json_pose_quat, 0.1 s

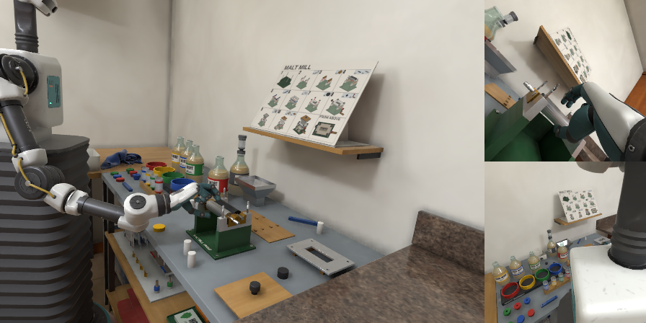R 648 -253 123, 86 16 -49, 42 34 84, 45, tips 15 15 124, 23 75 126, 6 75 125, -10 42 60, -22 41 54. Base. Camera 633 -1153 471, 11 97 -22, 99 -9 8
{"arm": {"position": [0.648, -0.253, 0.123], "rotation": [0.370, 0.461, 0.730, 0.343], "gripper": 0.045, "thumb": [0.015, 0.015, 0.124], "index": [0.023, 0.075, 0.126], "middle": [0.006, 0.075, 0.125], "ring": [-0.010, 0.042, 0.060], "little": [-0.022, 0.041, 0.054]}, "base": [0.000, 0.000, 0.000]}

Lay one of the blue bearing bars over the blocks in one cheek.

{"arm": {"position": [0.614, -0.263, 0.140], "rotation": [0.371, 0.414, 0.755, 0.348], "gripper": 0.032, "thumb": [0.015, 0.023, 0.125], "index": [0.024, 0.069, 0.126], "middle": [0.006, 0.069, 0.125], "ring": [-0.010, 0.040, 0.066], "little": [-0.021, 0.039, 0.060]}}
